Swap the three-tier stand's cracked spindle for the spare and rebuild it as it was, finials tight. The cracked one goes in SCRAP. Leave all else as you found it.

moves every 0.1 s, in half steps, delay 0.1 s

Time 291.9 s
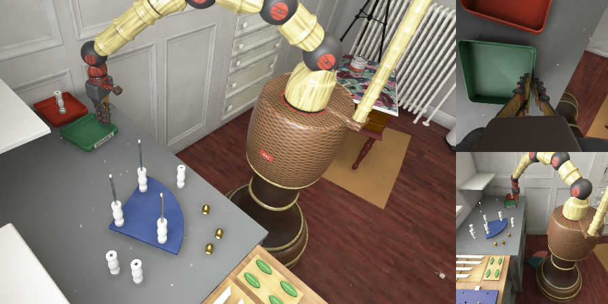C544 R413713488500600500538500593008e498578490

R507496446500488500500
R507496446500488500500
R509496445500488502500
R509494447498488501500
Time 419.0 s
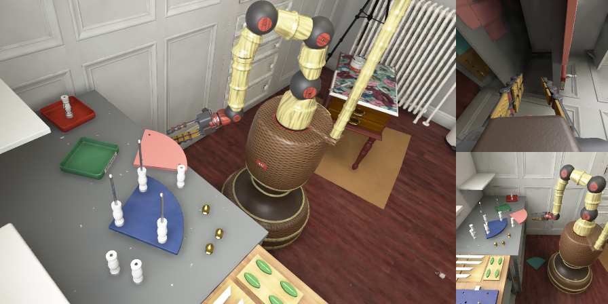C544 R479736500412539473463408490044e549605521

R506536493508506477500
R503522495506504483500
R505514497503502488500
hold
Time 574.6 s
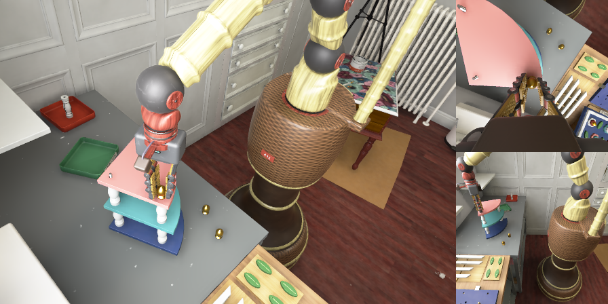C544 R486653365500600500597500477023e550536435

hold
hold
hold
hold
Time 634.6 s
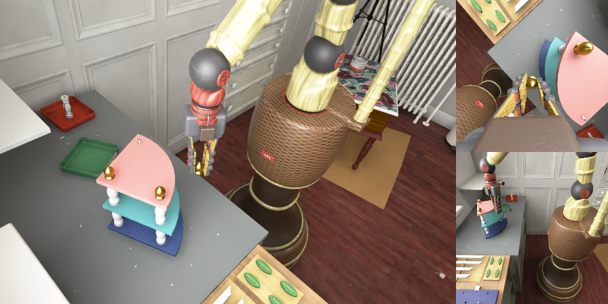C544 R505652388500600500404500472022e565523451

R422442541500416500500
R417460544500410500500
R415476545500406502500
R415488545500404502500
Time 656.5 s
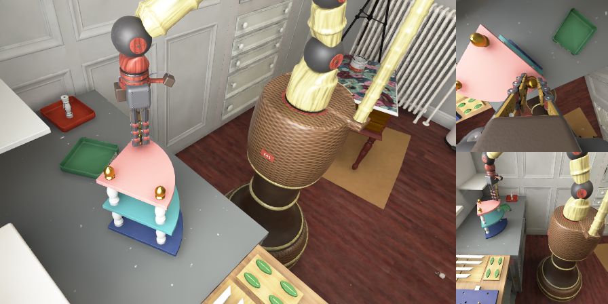C544 R464653408500600500469500595022e543530456

R500502500500612500500
R500502500498612500500
R500502500498614500500
R502502500498614500500
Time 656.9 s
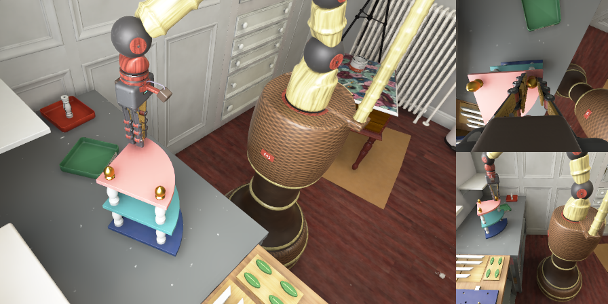C544 R464653408500600500545500589022e543531456

R502502500500614500500
R502502500500612500500
R501502502500614500500
R501502502498614500500
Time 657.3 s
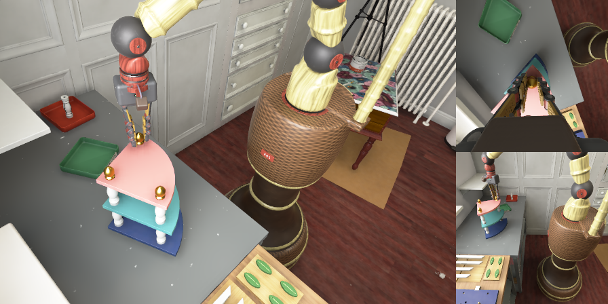C544 R464653408500600500595500532022e543531455

R501502502498612500500
R501502502500602500500
R501502502500588500500
R501502502500564500500
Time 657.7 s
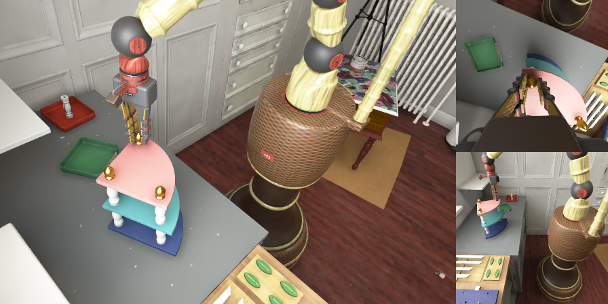C544 R464653408500600500591500458022e543531456

R501502502500542500500
R501502502500520500500
hold
hold
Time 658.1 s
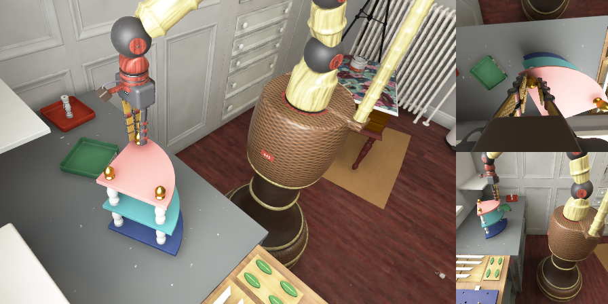C544 R464653408500600500572500431022e543531456

R501502502500500500512
hold
hold
hold
hold
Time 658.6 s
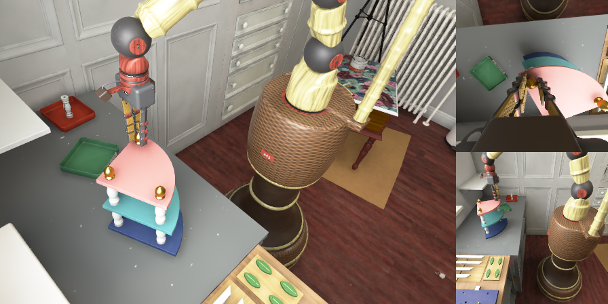C544 R464654408500600500572500430026e543531456

hold
hold
hold
R502496500500498500500
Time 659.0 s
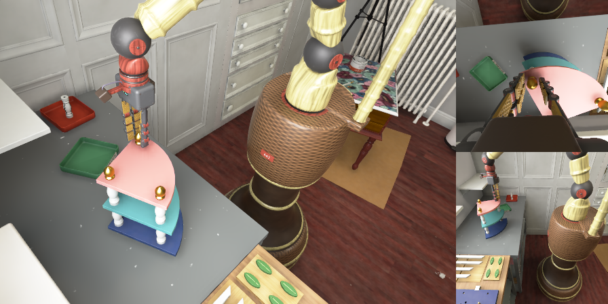C544 R464654408500600500572500430034e543531456

R502498500500484500500
R502498500500466500500
R504496501500438500500
R502496500500412500500
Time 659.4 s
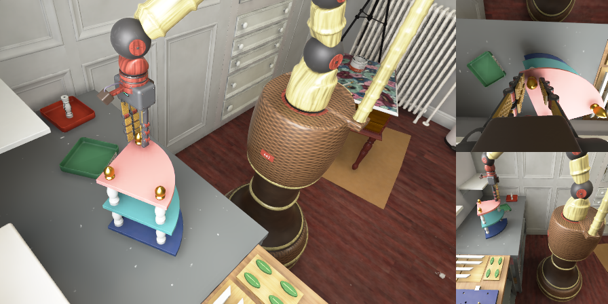C544 R464654408500600500582500442034e543531455

R502496500500394500500
R502496500500388500500
R501496502500386500500
R503496503500386500500
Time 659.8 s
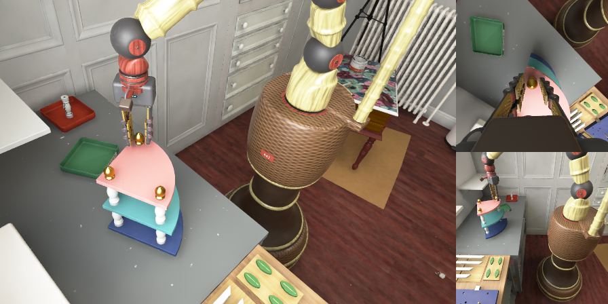C544 R464654408500600500599500511034e543531455

R503496503500386500500
R502496500500384500500
R502496500500384500500
R502496500500386500500
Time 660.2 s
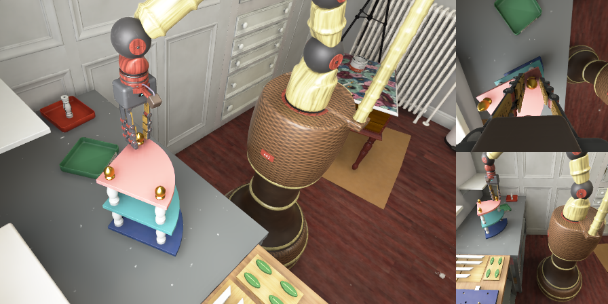C544 R464653408500600500562500579034e543531456

R502496500500386500500
R501496502500386500500
R501496502500384500500
R501496502500386500500
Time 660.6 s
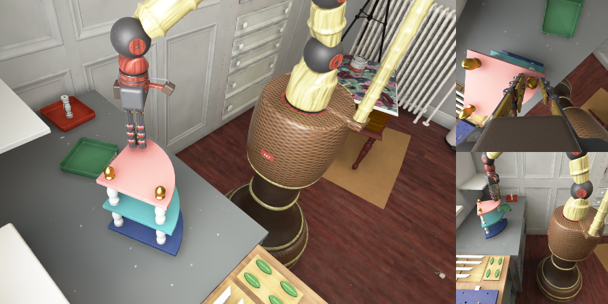C544 R464653408500600500488500599034e543531456

R502496500500386500500
R502496500500386500500
R504496501500384500500
R504496501500384502500
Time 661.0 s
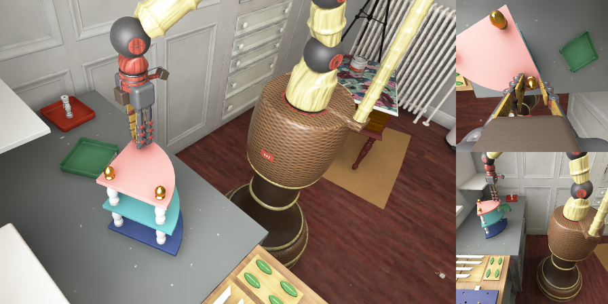C544 R464653408500600500421500561034e543531456

R504496501500386502500
R502496500500386500500
R501496502500386500500
R501496502500384500500
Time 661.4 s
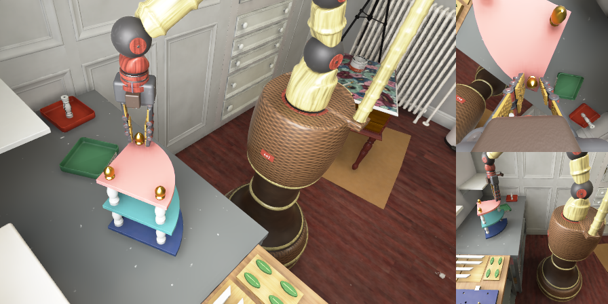C544 R464653408500600500401500486034e543530456

R501496502500386500500
R502496500500388500500
R502496500500396502500
R502496500500408502500
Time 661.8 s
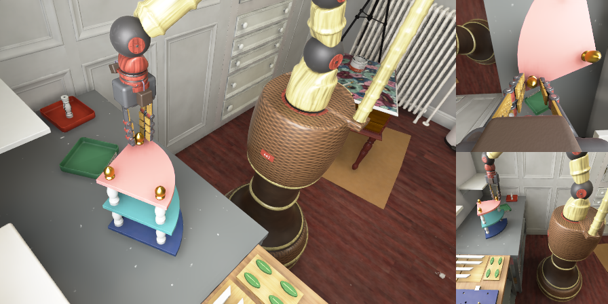C544 R464653408500600500440500420034e543531456

R504496501500434500500
R504496501500458500500
R502498500500480500500
Re492498492
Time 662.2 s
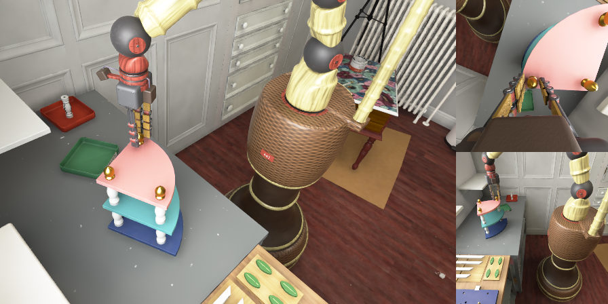C544 R464653408500600500477500403034e543530456

hold
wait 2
R502496500500500500489
hold
R502496500
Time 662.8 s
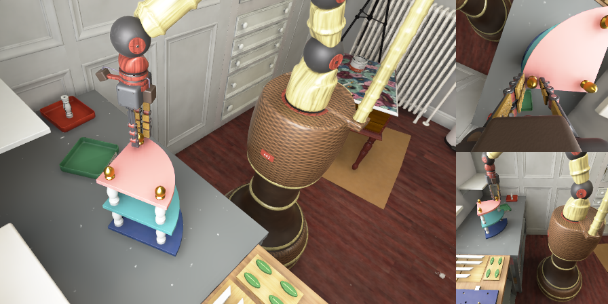C544 R464653408500600500478500402034e543530456

hold
hold
hold
hold
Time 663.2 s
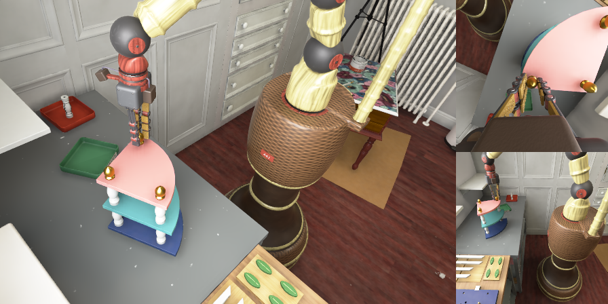C544 R464653408500600500478500402024e543530456

R503496503
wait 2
R501496502500508500500
R501496502500524500500
R501496502500550500500
R501496502500580500500
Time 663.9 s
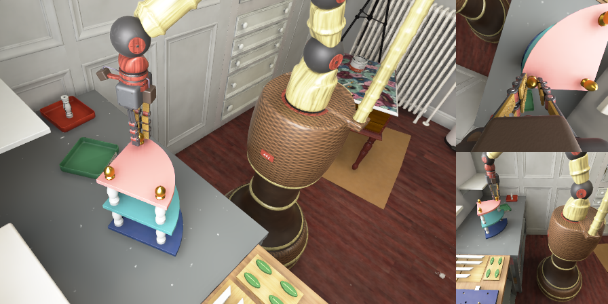C544 R464653408500600500472500404024e543530456

R501496502500604500500
R501496502500614500500
R501496502500618500500
R504496501500618500500
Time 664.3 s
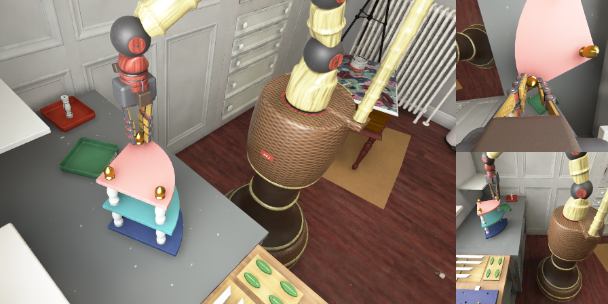C544 R464653408500600500420500440024e543530456

R502496500500620500500
R502496500500620500500
R502496500500618500500
R502496500500618500500
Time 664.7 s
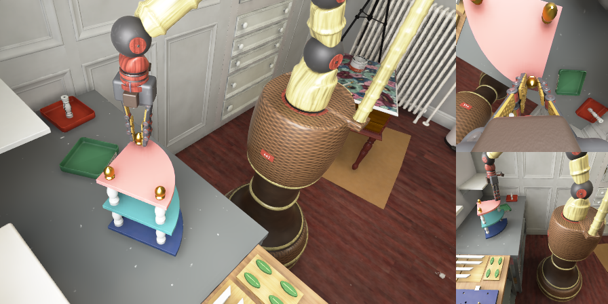C544 R464653408500600500402500518024e543530456

R502496500500618500500
R501498502498620500500
R501498502498620500500
R501498502500618500500
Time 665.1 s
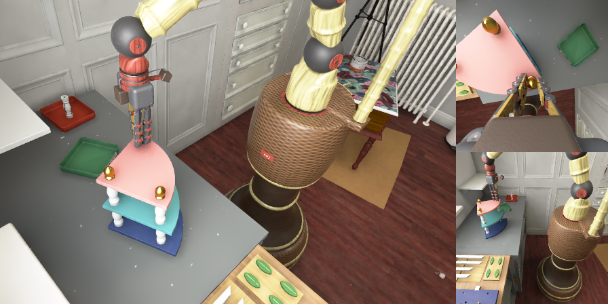C544 R464653408500600500446500584024e543530456

R502496500500618500500
R502496500500618500500
R501496502498620500500
R501496502500618500500
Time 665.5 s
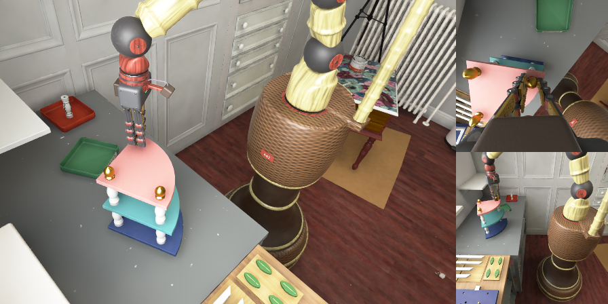C544 R464653408500600500524500597024e543530456

R501496502500618500500
R501496502500618500500
R501498502500614500500
R501498502500604500500
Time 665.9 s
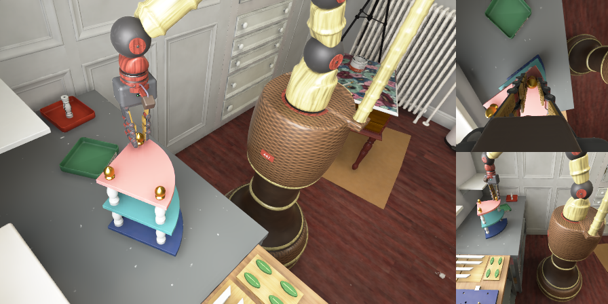C544 R464653408500600500587500549024e543530456

R501498502500584500500
R502496500500558502500
R500496500500534502500
R500496500500514500497
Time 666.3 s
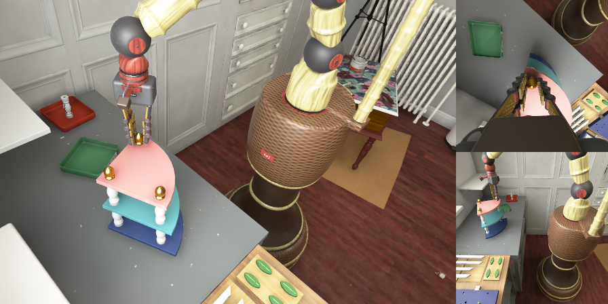C544 R464653408500600500600500492024e543530456

R500496502500504500496
R500496502500500500509
hold
hold
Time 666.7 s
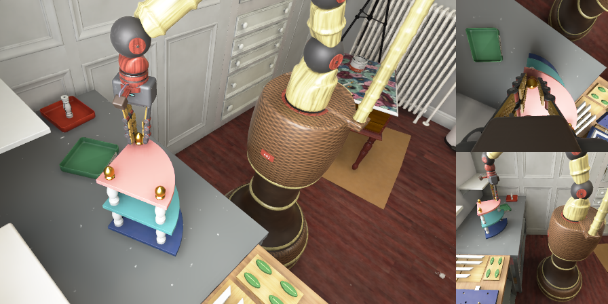C544 R464653408500600500599500485024e543530456

hold
R502496500
hold
hold
R502496500500498500490
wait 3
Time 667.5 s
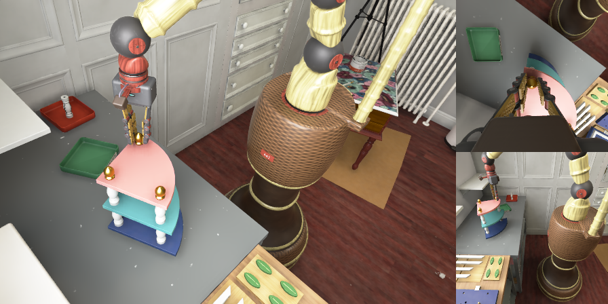C544 R464653408500600500599500486024e543530456

hold
hold
hold
hold
